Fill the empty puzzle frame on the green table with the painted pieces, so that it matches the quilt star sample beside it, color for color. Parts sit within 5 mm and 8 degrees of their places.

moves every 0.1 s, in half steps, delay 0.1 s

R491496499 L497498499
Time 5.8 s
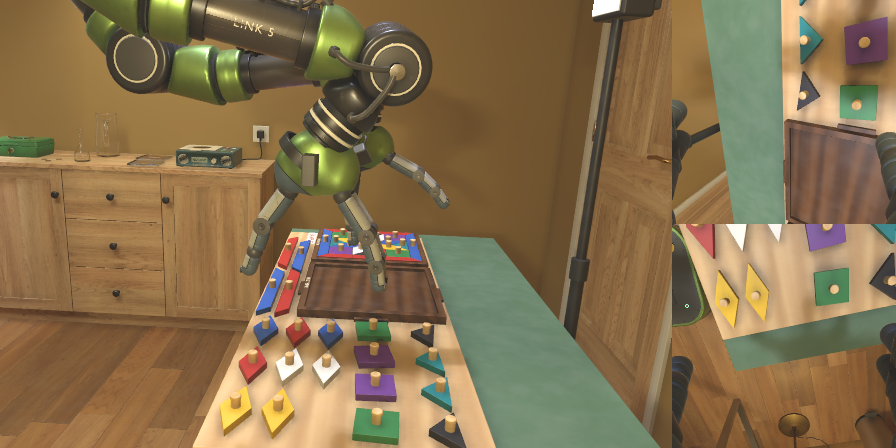C515 R495553401500600500598500483126t500425646i512574647m488574647e431468390 L525552462547588492414548515126t500575645i512426647m488426647e428497479

R491490499e502488499 L497492499
R491476499e502476499 L497478499e506474498
R491460499e502462499 L497460499e506458498
R491450499e500454500 L496450499e506450498
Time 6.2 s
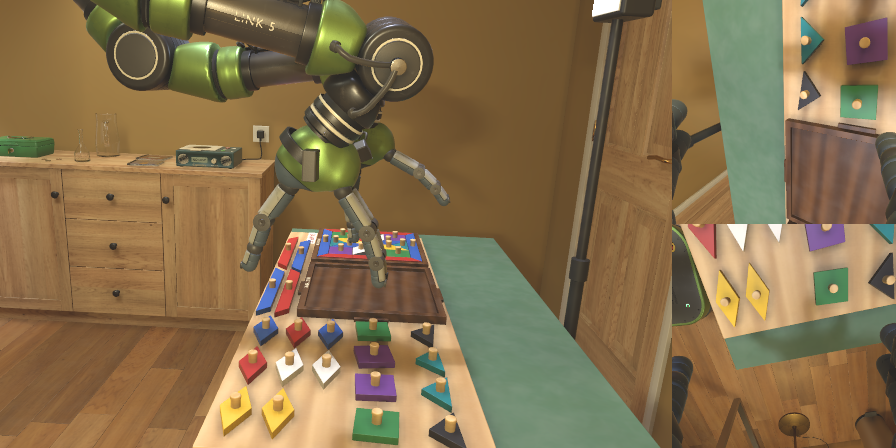C515 R496551401500600500598500483126t500425646i512574647m488574647e431467390 L525550462547588492413548515126t500575645i512426647m488426647e428496479

R489450499e502448499 L496454499e506448498
R489464499e502460499 L496468499e506460498
hold
hold
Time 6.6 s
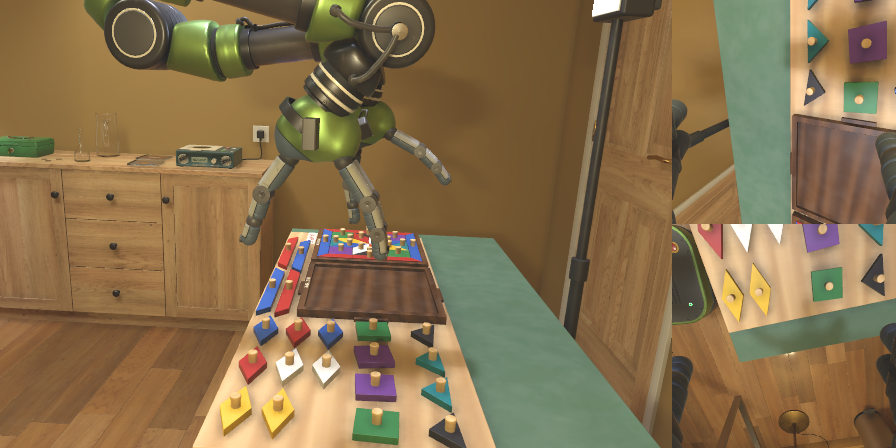C515 R495544402500600500598500483126t500425646i512574647m488574647e431459390 L524543462547588492413548515126t500575645i512426647m488426647e428489479

hold
R493496498
B502502505
B506505514
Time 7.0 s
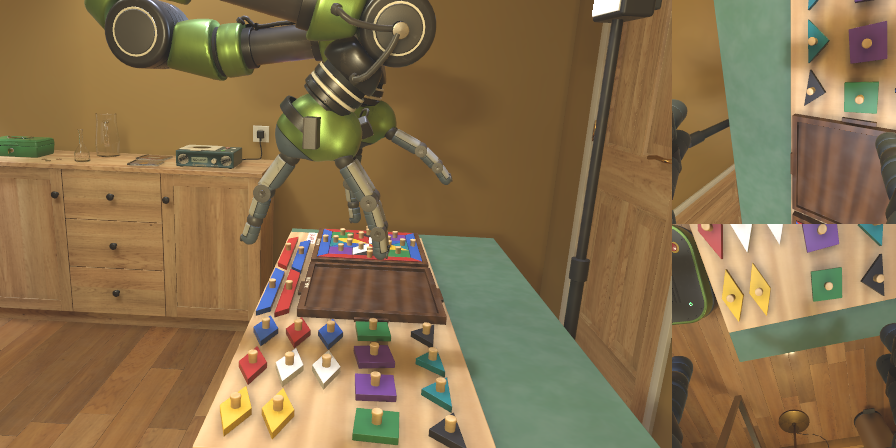C515 R496544402500600500598500483126t500425646i512574647m488574647e431459390 L525543462547588492413548515126t500575645i512426647m488426647e428488479

B510508524
B513511533
B517515543
B520518551
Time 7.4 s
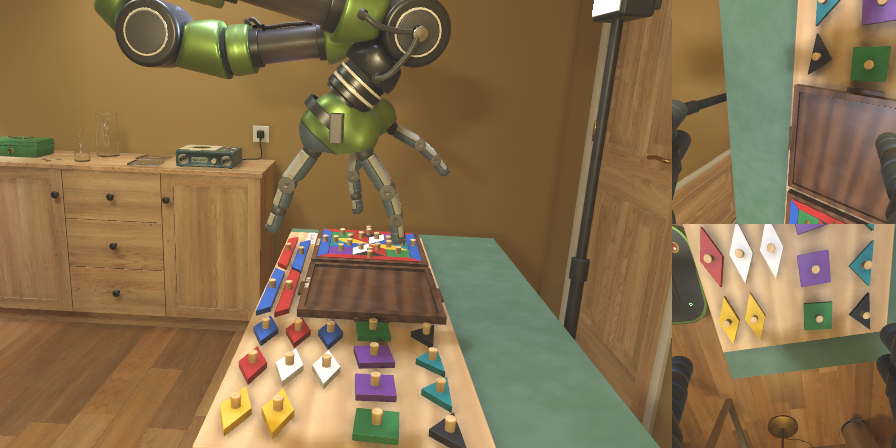C515 R503543417500600500600500491126t500425646i512574647m488574647e438458399 L527543480548588496413548508126t500575645i512426647m488426647e429488487

B523521558
B525523564
B527525570
B528527575
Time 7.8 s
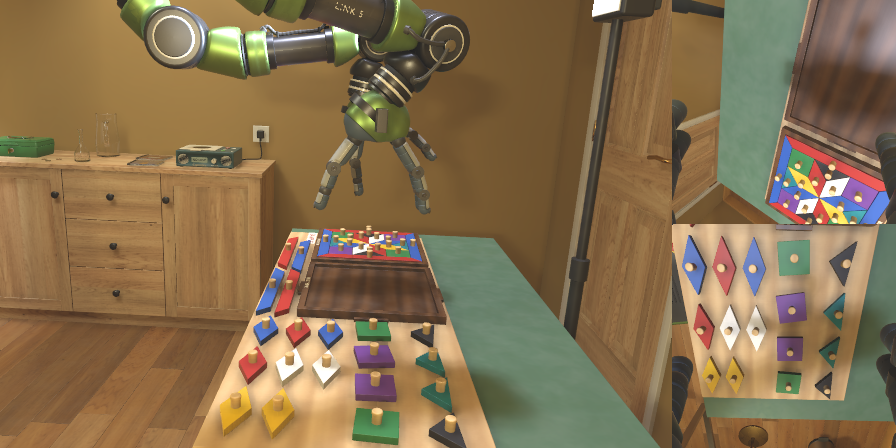C515 R516544457500600500600500509126t500425646i512574647m488574647e455458425 L528543523548588505413548492126t500575645i512426647m488426647e430488510

B529528578
B530528579
B530529579
B530529579
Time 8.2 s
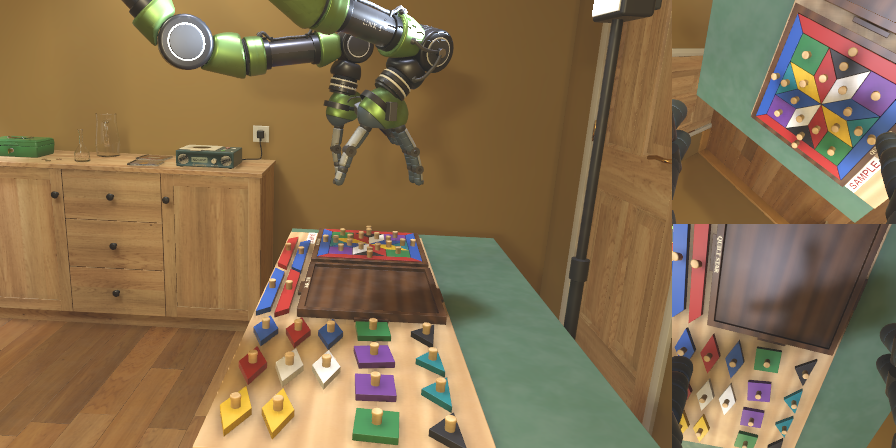C515 R521544510500600500594500533126t500425646i512574647m488574647e469459463 L517543577545588516417548471126t500575645i512426647m488426647e425488541

B529528577
B528526573
B526524569
B524522563
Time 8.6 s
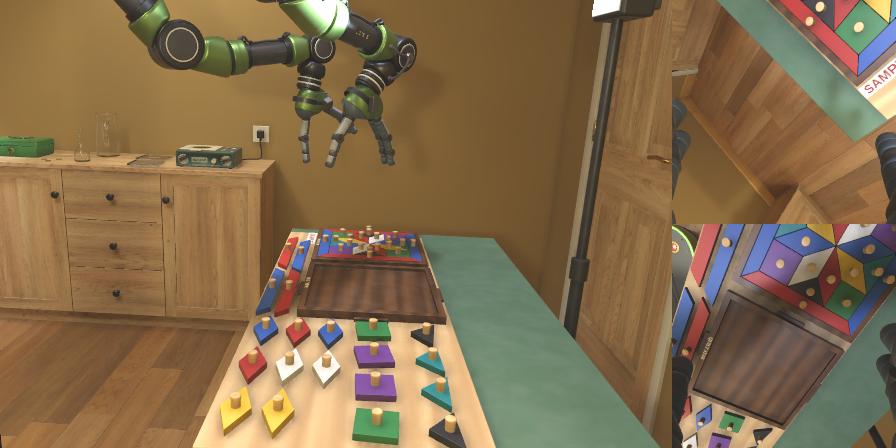C515 R514544561500600499584500554126t500425646i512574647m488574647e474459504 L494543626540588525426548453126t500575645i512426647m488426647e413488569

B522520557
L498496494 B519517549
B516514541
B512511531
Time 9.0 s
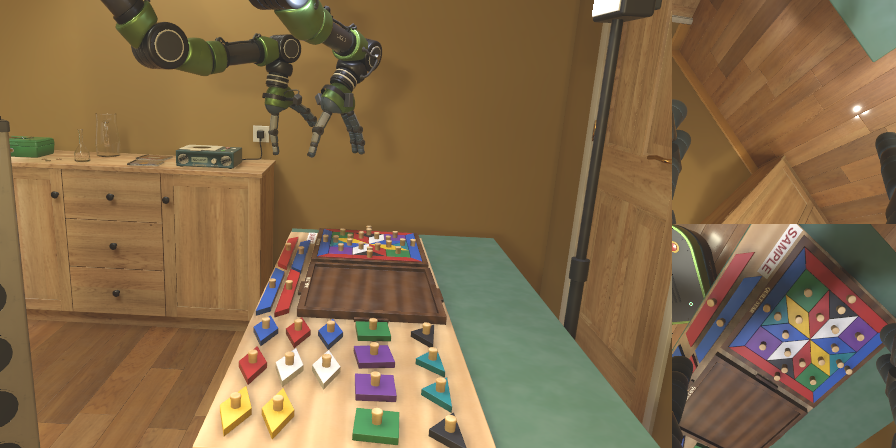C515 R501544596500600499574500567126t500425646i512574647m488574647e471459535 L471543656536588532435548441126t500575645i512426647m488426647e400488588

B509508522
B505504512
hold
hold
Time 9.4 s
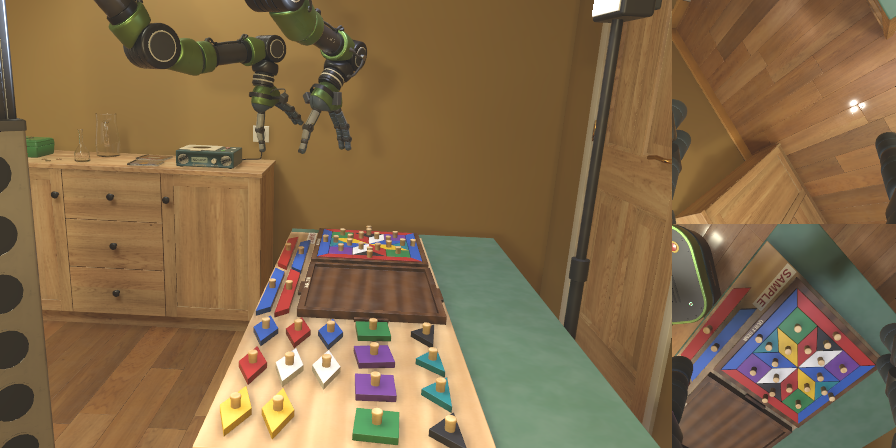C515 R495544608500600499570500571126t500425646i512574647m488574647e468459547 L462543666534588534438548437126t500575645i512426647m488426647e393488595

R496502487502502499500t500503500i500497500m500497500
R495512489503504497500t500512500i500489500m500489500
R493530490505508494500i500488500m500488500
R492544488508510493500t500511499i500489499m500489499
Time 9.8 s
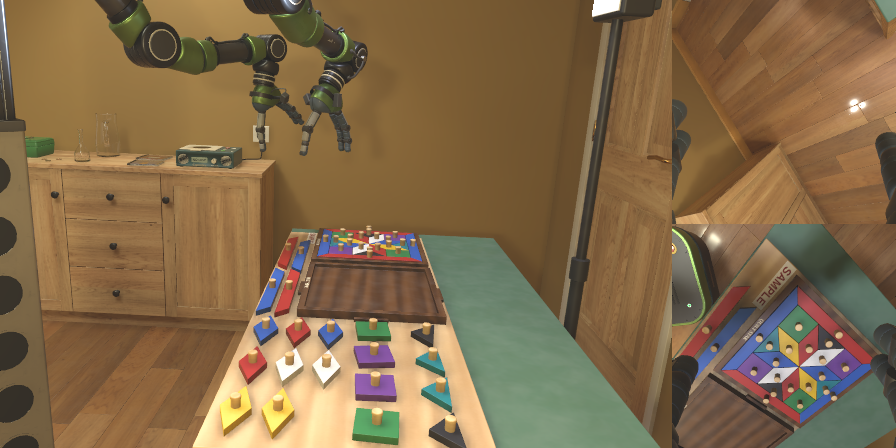C515 R496545606501600501572499570117t500432646i512567647m488567647e468460547 L463543665534588534438548438126t500575645i512426647m488426647e393488595

R491550484508512493500t500510499i500490499m500490499
R489552478508514493500t500511500i500489500m500489500
R488550474508516493500t500512500i500488500m500488500
R487548471506516494500t500513500i500487500m500487500
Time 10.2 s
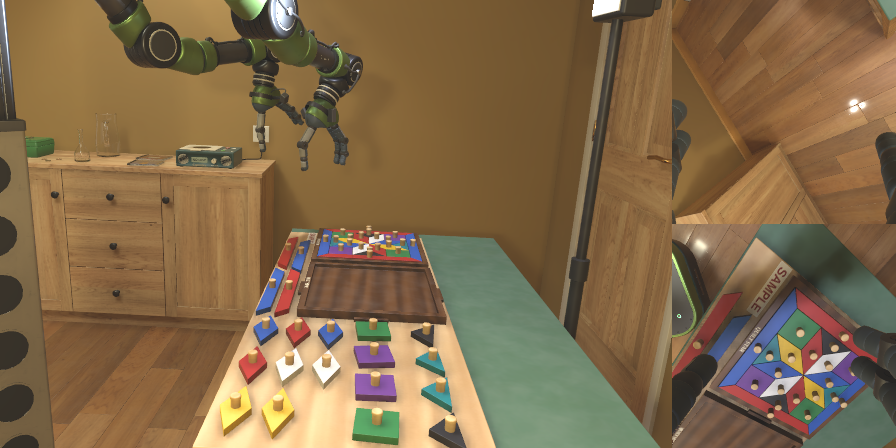C515 R494555605506600505577493564091t500445645i512554647m488554647e464472540 L462543666534588534438548438126t500575645i512426647m488426647e393488595

R484546469505514496500t500512500i500488500m500488500
R482546468503514497500t500512500i500488500m500488500
R480544464503514497500t500512500i500488500m500488500
R480542462501516497500t500512500i500488500m500488500
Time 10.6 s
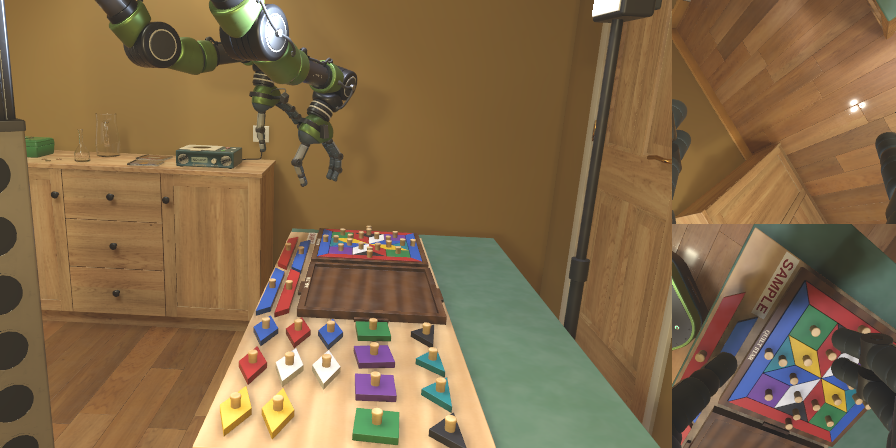C515 R492563600509599507582489556063t500460646i512539647m488539647e461483533 L462543665534588534438548438126t500575645i512426647m488426647e393488595

R479538458502516499500t500512500i500488500m500488500
R476536455500514500500t500512500i500488500m500488500
R474532451500514500500t500502500i500499500m500499500
R474530451498514501500t500508498i500494499m500494499
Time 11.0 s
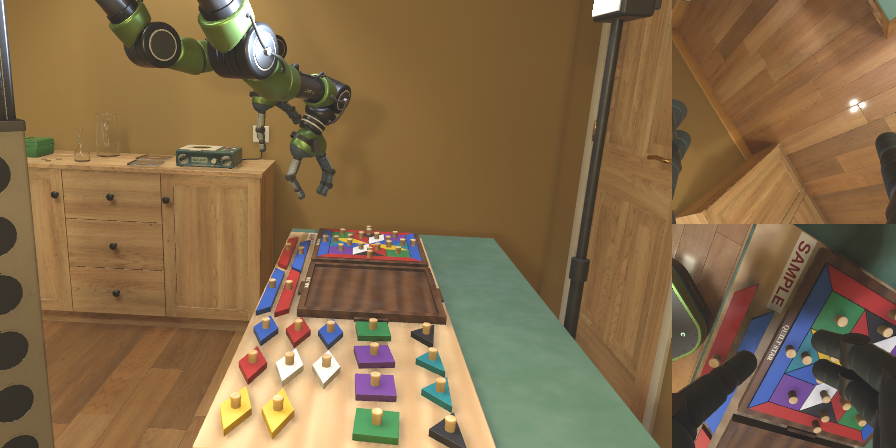C515 R488571593510599507587488548035t500474646i512526647m488526647e456491525 L462543665534588534438548438126t500575645i512426647m488426647e393488595

R474530450499514503500t500503500i500497500m500497500
R473528448499514503500t500505500i500495500m500495500
R471526446499514503500t500500501i500499500m500499500
R471524446498514501500t500510497i500492498m500492498
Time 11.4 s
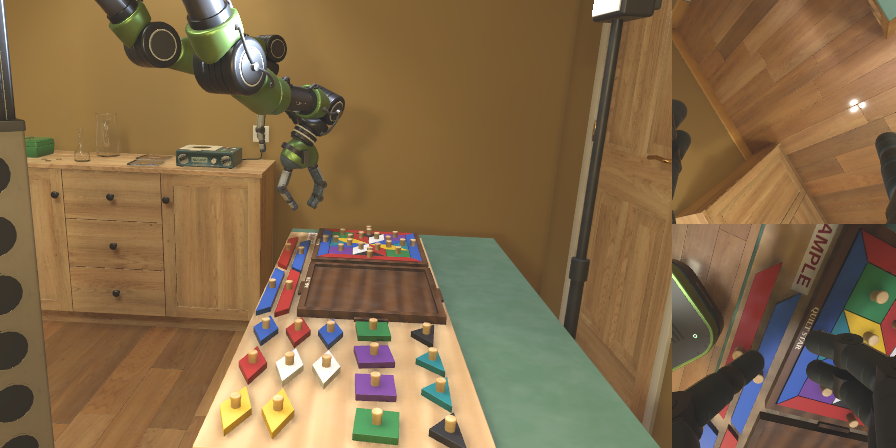C515 R483576584510599505591489540028t500478645i512522646m488522646e452498516 L463543665534588534438548438126t500575645i512426647m488426647e394488595

R471524446498516501500t500501500i500498500m500498500
R471522448498516501500t500508498i500494499m500494499
R474520451500514500500t500496501i500501501m500501501
R477516459502512499500t500497501
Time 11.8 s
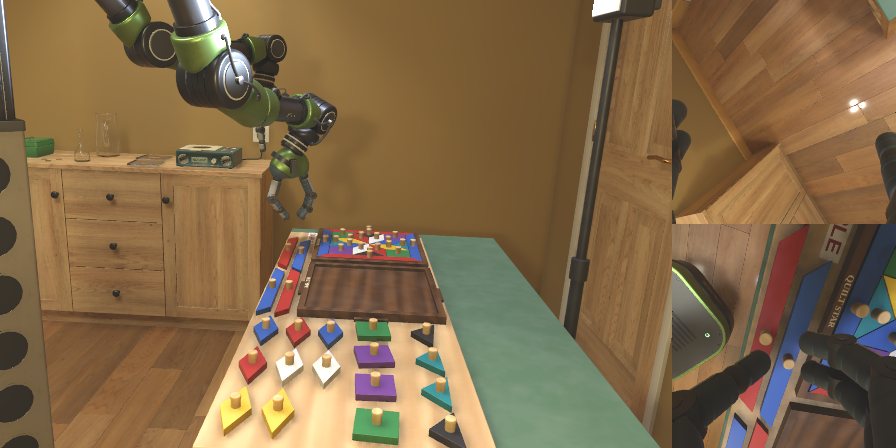C515 R478580575510600503594490532018t500483644i512518646m488518646e447504507 L462543665534588534438548438126t500575645i512426647m488426647e394488596

R482512468502508499500
R487508479500506500500
R494504487
R498500494500502500500
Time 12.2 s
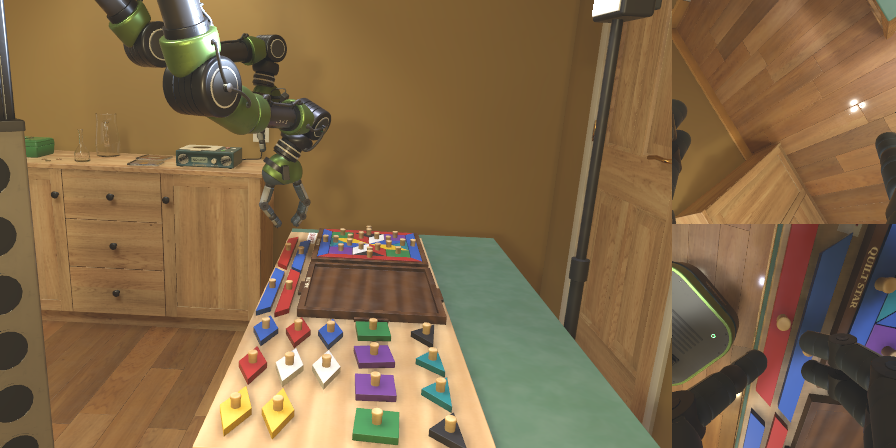C515 R475583570510599503596490527023t500479645i512519646m488519646e443507500 L462543665534588534438548438126t500575645i512426647m488426647e394488596

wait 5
R497498497
hold
hold
R497498499
hold
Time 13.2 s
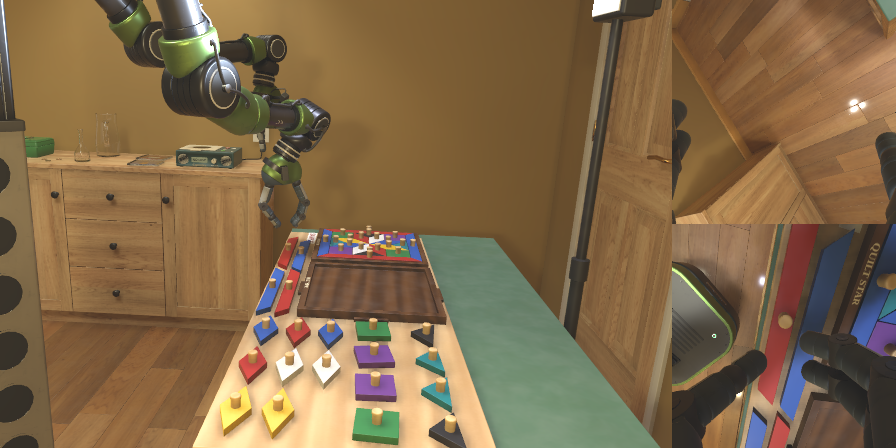C515 R475583569510599503596490526023t500479645i512519646m488519646e443507499 L463543665534588534438548438126t500575645i512426647m488426647e394488596

hold
R500512508
R502524518
R503534524
R502536520
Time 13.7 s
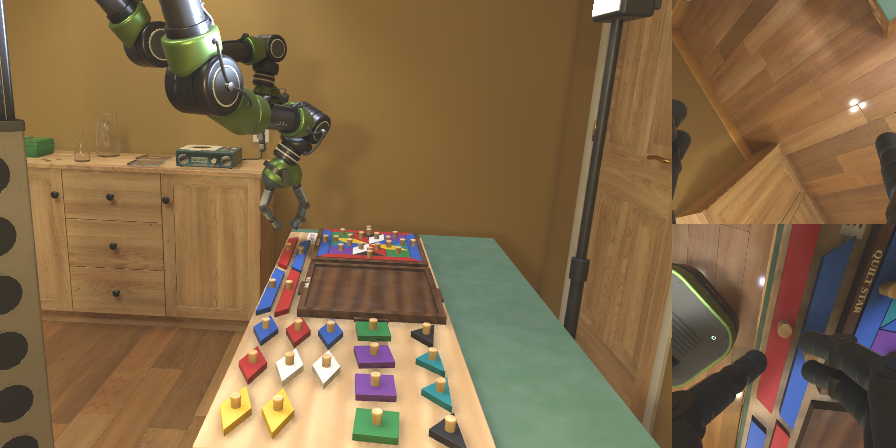C515 R475585571510599503596490526023t500479645i512519646m488519646e444507501 L462543665534588534438548438126t500575645i512426647m488426647e394488596

R502526512
R499512504
hold
hold
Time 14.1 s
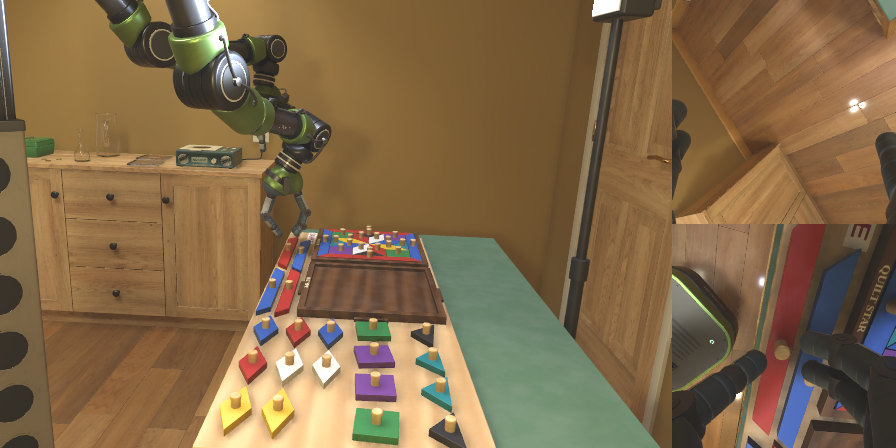C515 R476590574510599503596490526023t500479645i512519646m488519646e446505505 L463543665534588534438548438126t500575645i512426647m488426647e394488596

R499516496t500504500i500496500m500496500
R498532494
R499536496t500504500i500495500m500495500
R499528498t500504500i500495500m500495500
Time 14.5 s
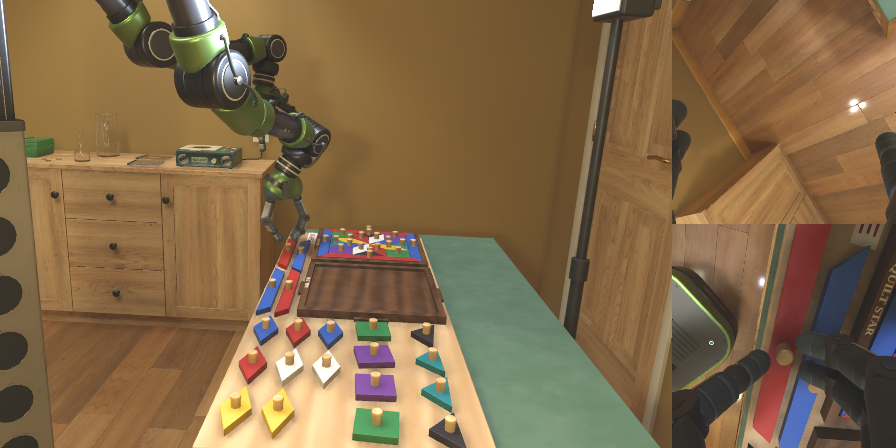C515 R475593574510599503596490526017t500482645i512516646m488516646e446504506 L462543665534588534438548438126t500575645i512426647m488426647e394488596

R499516498t500504500i500495500m500495500
Rt500504500i500495500m500495500
Rt500505500i500495500m500495500
Rt500502500i500495500m500500499
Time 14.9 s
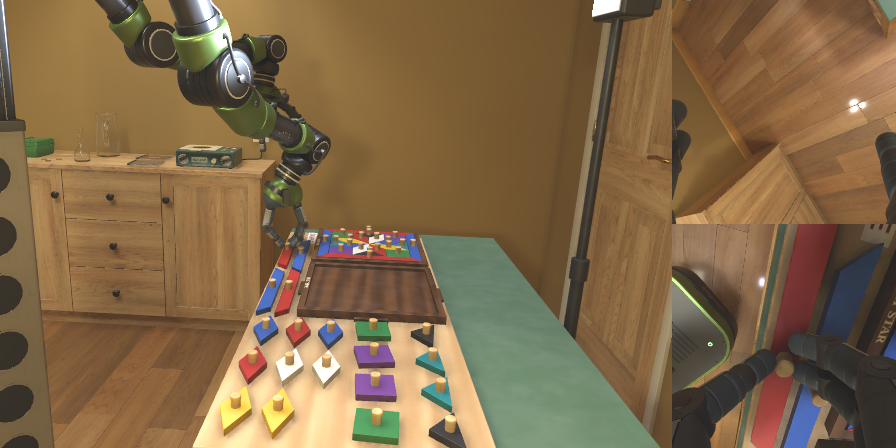C515 R475596574510599503596490526008t500486645i512511647m488512647e447504508 L463543665534588534438548438126t500575645i512426647m488426647e394488596

Rt500499500i500495500m500500499
Ri500495500m500500499
Rt500504499i500499499m500495499
Rt500507498i500499499m500494499
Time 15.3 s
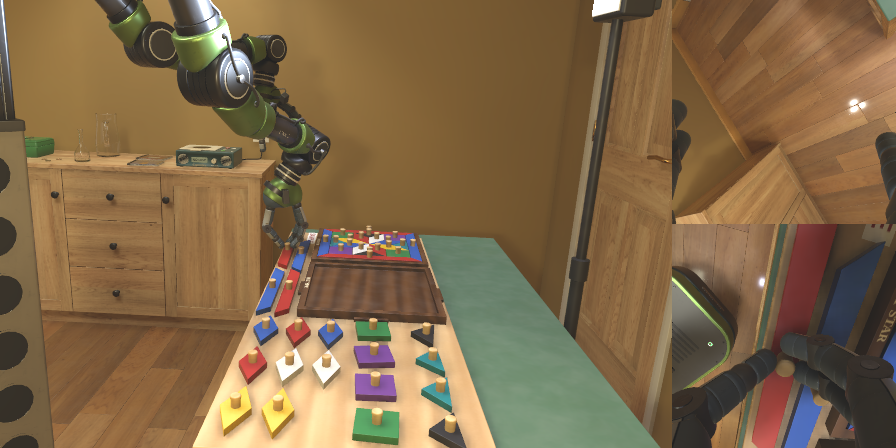C515 R475596573510599503596490526006t500486646i512506647m488513647e447504508 L462543665534588534438548438126t500575645i512426647m488426647e394488596

hold
Rm500494498
Rm500493497
R497496499
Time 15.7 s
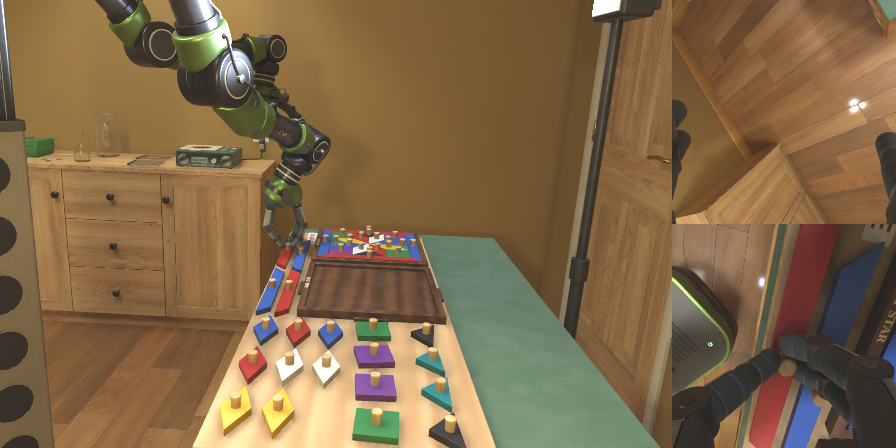C515 R475596574510599503596490526003t500489645i512505646m488513647e447504508 L463543665534588534438548438126t500575645i512426647m488426647e394488596

R499486498t500503499
R499474498
R499462498
R501454497500498500500
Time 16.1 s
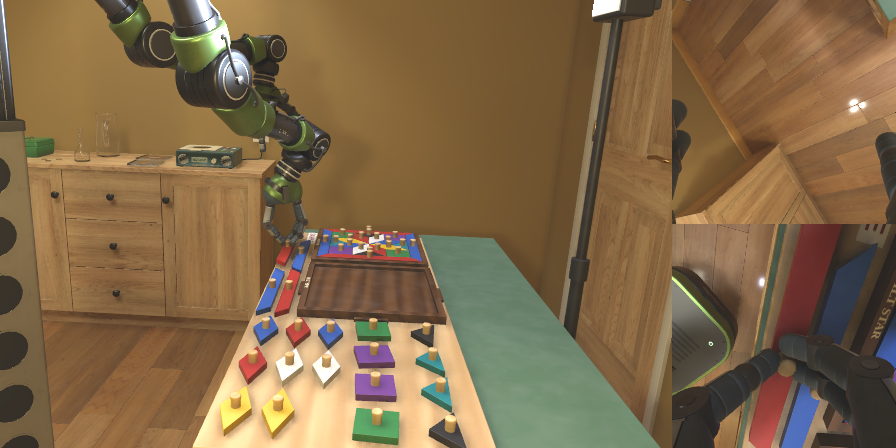C515 R475594574510599503596490526003t500489645i512505646m488512647e447504507 L463543665534588534438548438126t500575645i512426647m488426647e394488596

R510446491500490500500
R521444481502476499500
R541460464505456496500
R560480450510436491500
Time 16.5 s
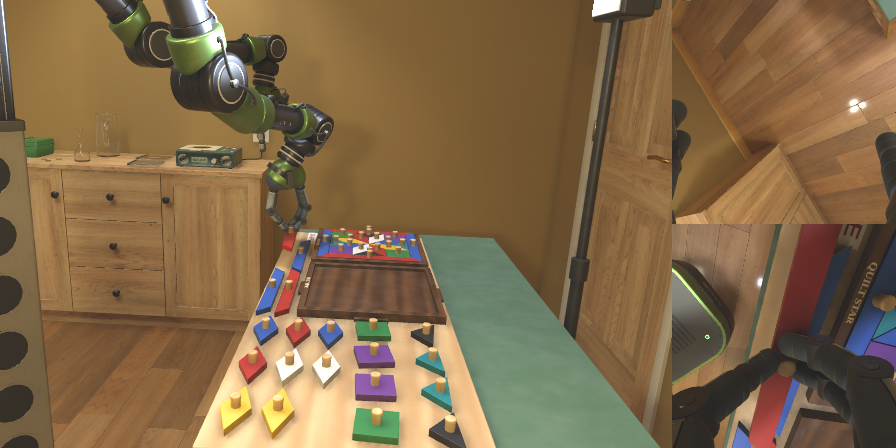C515 R478585572510599505593489535003t500489645i512505646m488512647e445506504 L462543665534588534438548438126t500575645i512426647m488426647e394488596

R571494438510426486500
R575498437510422484500
R576500436502420487500
R579500438493420492500
